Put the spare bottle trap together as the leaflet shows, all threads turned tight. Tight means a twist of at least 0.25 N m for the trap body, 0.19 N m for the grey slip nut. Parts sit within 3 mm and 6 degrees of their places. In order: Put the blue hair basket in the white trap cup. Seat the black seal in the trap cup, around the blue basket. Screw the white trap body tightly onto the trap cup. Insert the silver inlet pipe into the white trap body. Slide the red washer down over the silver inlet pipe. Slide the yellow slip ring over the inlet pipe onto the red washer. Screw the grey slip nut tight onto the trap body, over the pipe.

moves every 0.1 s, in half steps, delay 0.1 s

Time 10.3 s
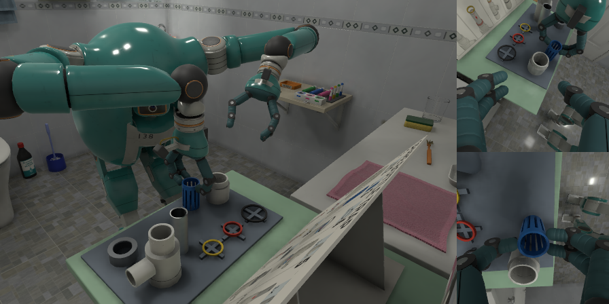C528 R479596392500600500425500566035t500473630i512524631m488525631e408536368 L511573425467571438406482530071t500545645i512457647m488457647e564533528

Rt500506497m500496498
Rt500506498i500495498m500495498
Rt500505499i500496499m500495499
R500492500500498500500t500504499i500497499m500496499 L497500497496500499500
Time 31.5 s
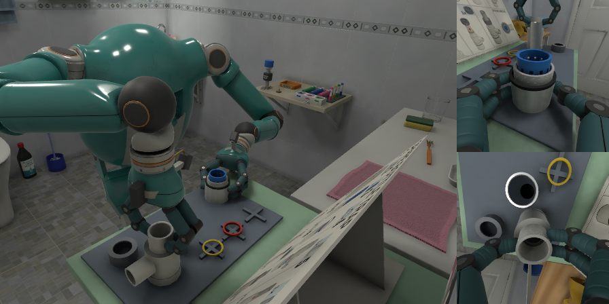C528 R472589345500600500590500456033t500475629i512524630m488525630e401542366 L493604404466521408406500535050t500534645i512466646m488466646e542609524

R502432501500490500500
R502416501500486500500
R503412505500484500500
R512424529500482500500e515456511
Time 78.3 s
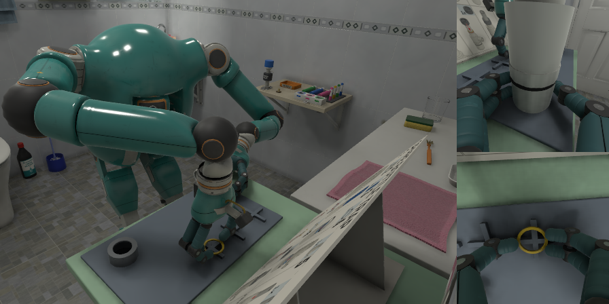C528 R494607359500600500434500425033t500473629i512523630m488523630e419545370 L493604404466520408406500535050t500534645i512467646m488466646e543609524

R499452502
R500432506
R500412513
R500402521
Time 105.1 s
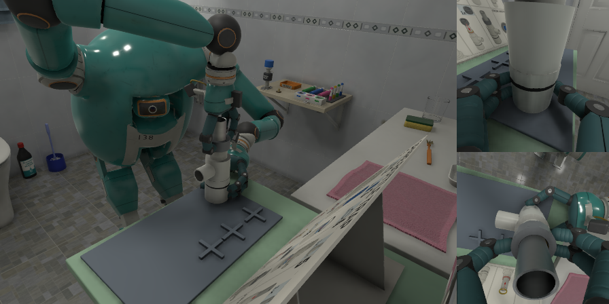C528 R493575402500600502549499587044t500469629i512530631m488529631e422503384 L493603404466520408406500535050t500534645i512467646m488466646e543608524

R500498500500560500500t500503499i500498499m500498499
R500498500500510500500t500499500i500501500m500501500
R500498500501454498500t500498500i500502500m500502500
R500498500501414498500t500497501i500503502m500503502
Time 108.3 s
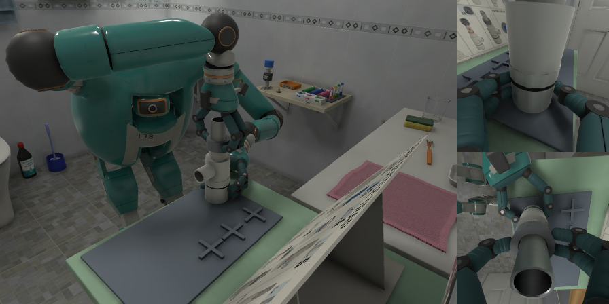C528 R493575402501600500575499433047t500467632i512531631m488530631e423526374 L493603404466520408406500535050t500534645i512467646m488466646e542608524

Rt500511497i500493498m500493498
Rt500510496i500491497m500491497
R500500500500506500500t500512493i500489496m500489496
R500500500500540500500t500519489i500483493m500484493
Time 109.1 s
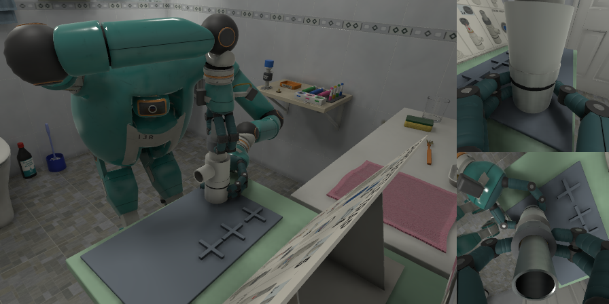C528 R493575402501600499526499403043t500470630i512530631m488530631e423524375 L493603404466520408406500535050t500534645i512467646m488466646e543608524

R500498500501600502500
R500498500501602502500
R499498502501602502500e496482505
R501498502502602501500
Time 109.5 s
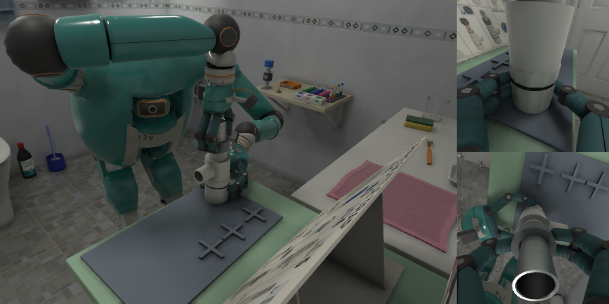C528 R493575402500600498453498412043t500470630i512530631m488530631e423521376 L493603404466520408406500535050t500534645i512467646m488466646e543608524

R502498501502600501500
R500498500502600501500e496478507
R500498500502602501500
R500498500501602502500
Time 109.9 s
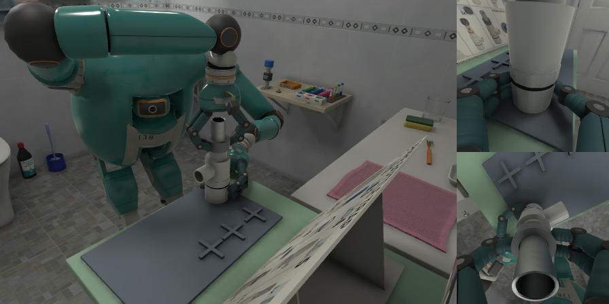C528 R493575402500600498406499467043t500470630i512530631m488530631e423517378 L493603404466520408406500535050t500534645i512467646m488466646e543608524

R502500501501600502500
R502498501502600501500
R500498500502602501500e495478509
R498500499501602502500
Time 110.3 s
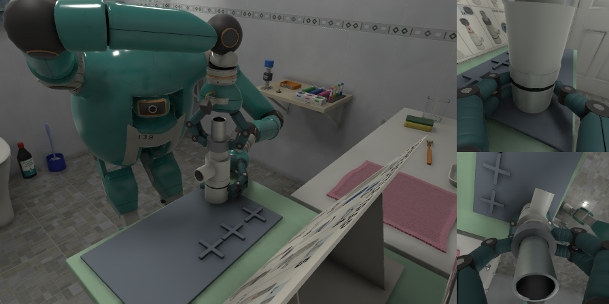C528 R494575402499600500408499540043t500470630i512530631m488530631e423514379 L493603404466520408406500535050t500534645i512467646m488466646e543608524

R499498502501596502500
R500498500501570502500
R500498500502542501500
R500498500502530501500
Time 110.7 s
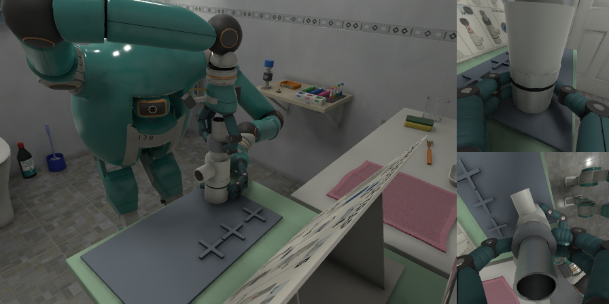C528 R494575402499600500444499583043t500470630i512530631m488530631e422510381 L493603404466520408406500535050t500534645i512467646m488466646e543609524

R499498502500526500500
R499498502500526500500
R499498502502526501500
R500498500501526502500
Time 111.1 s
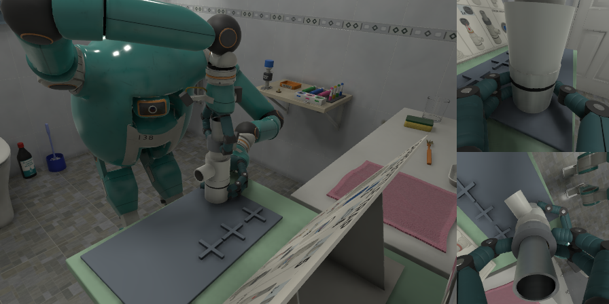C528 R494575402500600500466500594043t500470630i512530631m488530631e422509381 L493603404466520408406500535050t500534645i512467646m488466646e543609524

R500498500501526502500
R499498502502526501500
R499498502502526501500
R500498500502528501500e498488506
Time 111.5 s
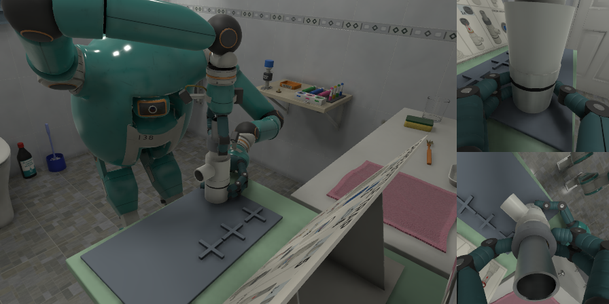C528 R493575402499600501484499599043t500470630i512530631m488530632e422508382 L493603404466520408406500535050t500534645i512467646m488466646e543608524

R500498500502526501500
R499498502502520501500t500520490i500482493
R499500502502512501500
R500498500502508501500
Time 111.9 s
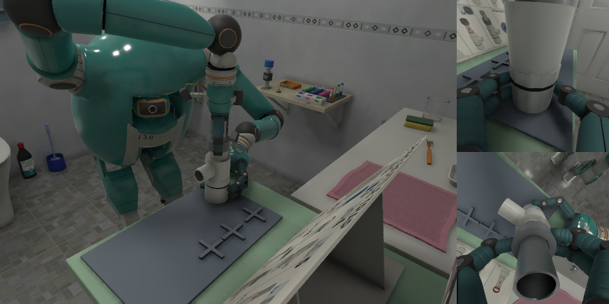C528 R493575402499600501501499600043t500470630i512530631m488529632e422506383 L493603404466520408406500535050t500534645i512467646m488466646e543608524

R500498500502508501500
R499498502500510500500
R499498502500510500500
R502498501502516501500
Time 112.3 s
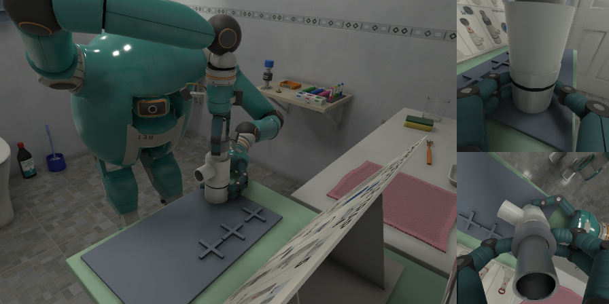C528 R493575402499600500508500600043t500470630i512530631m488529631e422506383 L493603404466520408406500535050t500534645i512467646m488466646e543608524

R502498501502522501500
R500498500502526499500
R500500500500498500500 L500500500
hold
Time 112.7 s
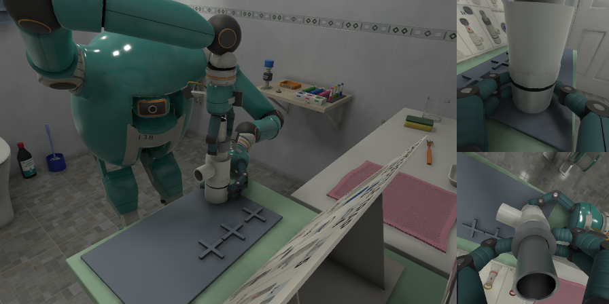C528 R494575402500600501521499598043t500470630i512530631m488529631e422505383 L493603404465520408406500535050t500534645i512467646m488466646e543608524

hold
hold
hold
R500500500500514500500
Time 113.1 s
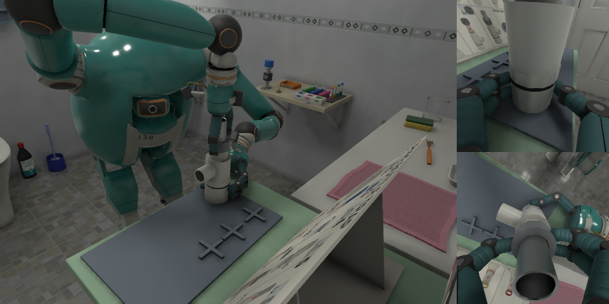C528 R494575402499600500516500599043t500470630i512530631m488529631e422505383 L493603404466520408406500534050t500534645i512467646m488466646e542609524

R500500500500526500500
R500500500502520501500
hold
R500500500500502500500
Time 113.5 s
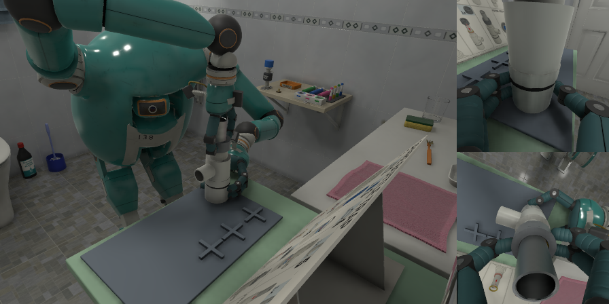C528 R494575402499600501528499596043t500470630i512530631m488529631e422505384 L493603404466520408406500535050t500534645i512467646m488466646e543608524

hold
hold
R500500500500508500500
R500500500502516501500
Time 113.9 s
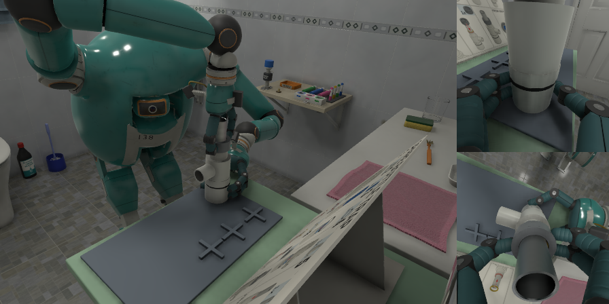C528 R494575402499600500529500596043t500470630i512530631m488529631e422505384 L493603404466520408406500535050t500534645i512467646m488466646e543608524

R499500502502512501500
hold
hold
R500500500500510500500
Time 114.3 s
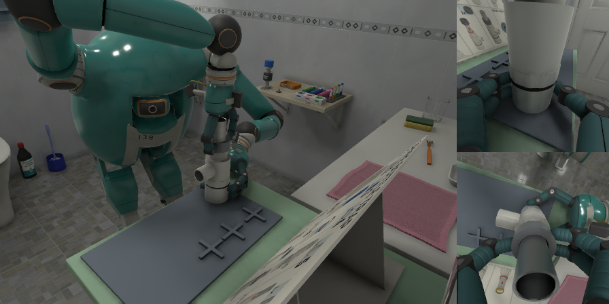C528 R493575402499600501536500593043t500470630i512530631m488529631e422504384 L493603404466520408406500535050t500534645i512467646m488466646e543608524

R500500500500518500500
hold
hold
hold
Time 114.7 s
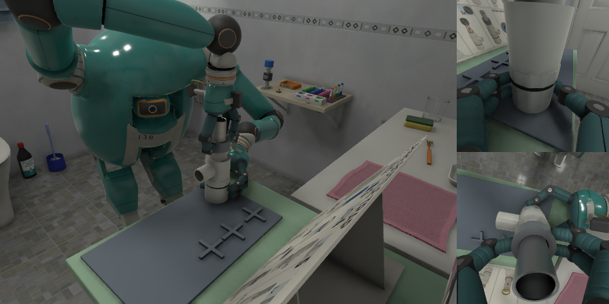C528 R493575402499600501543500590043t500470630i512530631m488529631e422504384 L493603404466520408406500535050t500534645i512467646m488466646e543608524

R500500500502510501500
R500500500502518501500
R500500500500514500500
hold
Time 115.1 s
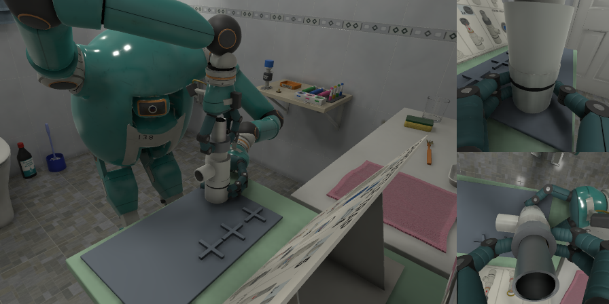C528 R493575402499600501550499587043t500470630i512530631m488529631e422504384 L493603404466520408406500535050t500534645i512467646m488466646e543608524

hold
R500500500500508500500
R499500502502516501500
R499500502502512501500
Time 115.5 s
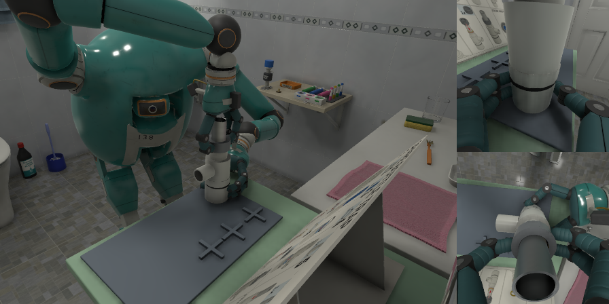C528 R493575402499600501554500584043t500470630i512530631m488529631e422503385 L493603404465520408406500535050t500534645i512467646m488466646e543608524

R502500501500506500500
hold
hold
R500500500t500515494i500486495m500486494 Lt500474492i500521495m500522495
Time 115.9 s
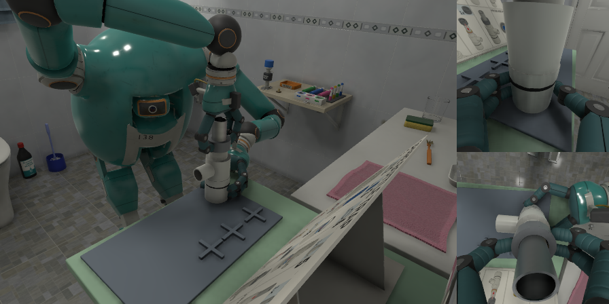C528 R493575402499600501556500583043t500470630i512530631m488529631e422503385 L493603404465520409407500536050t500534645i512467646m488466646e543608524

R500500500502500501500t500505498i500495498m500495498 L501500498499498498500t500491498i500507499m500508499
R500498500t500499500i500501500m500501500 Lt500501500i500499500m500499500
R500494500500500500500 L500500500t500502500i500498500m500498500
R500480500t500499500i500502500m500502500 L501500504t500503500i500497500m500497500
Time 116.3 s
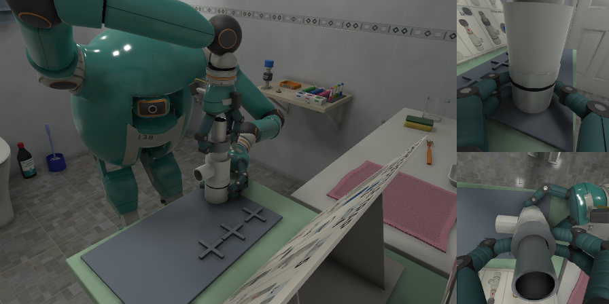C528 R493575402499600501556500583046t500468630i512530632m488530632e422503385 L493603404465520408407501536054t500536645i512465646m488465647e543608524

R500460500t500498500i500503500m500503500 L502498507t500503500i500496500m500496500
R496430499501500498500t500495504i500507506m500507506 L505496512t500511500i500490500m500490500
R489410497t500495505i500506506m500506506 L506498516t500509501i500491500m500492500e499500518
R466410490t500497504i500503504m500503504 L507498519i500494500e495502524
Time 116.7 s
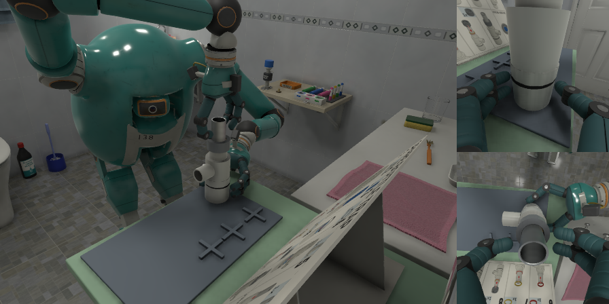C528 R493564402500600501555499583054t500464632i512536635m488536635e420500386 L494603406466520408406501535067t500542645i512459647m488458647e543608526

R440422484e440484490 L506496521e495502524
R417448479498500499500e420498476 L506494521
R406476478e414516468 L507496519
R424488481e430518475 L509496519
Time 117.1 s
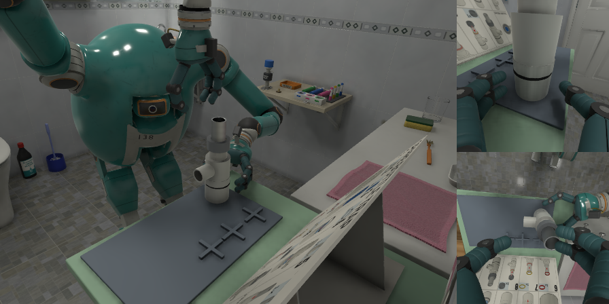C528 R479550398501600500556499583057t500463635i512537637m488537637e408496384 L495602410466520408406501535075t500547646i512455646m488455647e543607531

R450494487 L509496519501500502500
R476496495 L510492522
Rt500500501 L510488524
L511480526
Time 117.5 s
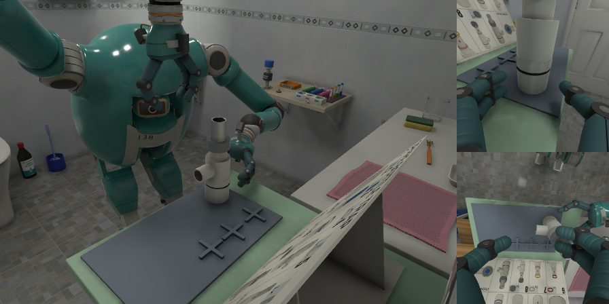C528 R469548396500600501555499583057t500463635i512537637m488537637e396499381 L497601415465521408406500535075t500547646i512455646m488455647e545604536

L512472531
L513468533
L513466533
L509472526
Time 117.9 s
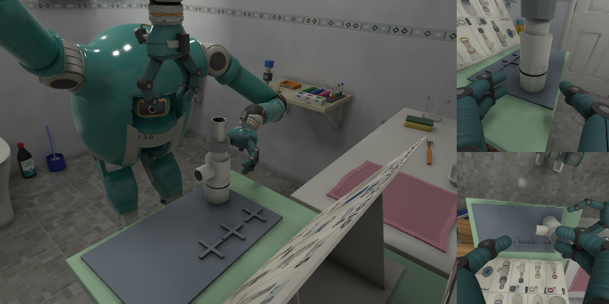C528 R470548396500600501556499583057t500463636i512537637m488537637e396499381 L500595422465521408406500535075t500547646i512455646m488455647e548598542

L506482516
L504492507
hold
hold
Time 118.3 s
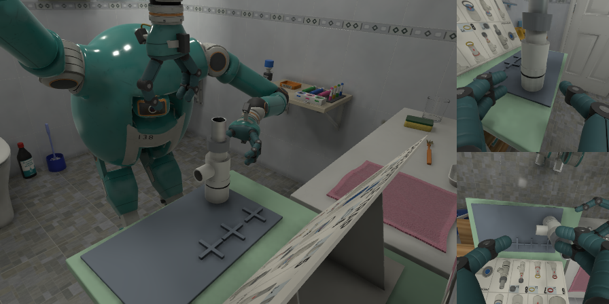C528 R470548396500600501556499583057t500463636i512537637m488537637e396499381 L501591425465521408406500535075t500547646i512455646m488455647e550593546

hold
hold
hold
hold
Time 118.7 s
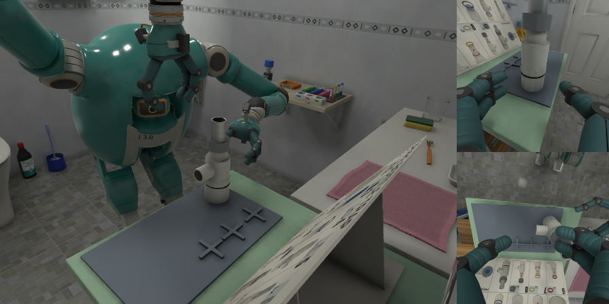C528 R470548396500600501556499583057t500463636i512537637m488537637e396499381 L501591425465521408406500535075t500547646i512455646m488455647e550593546

hold
hold
hold
hold
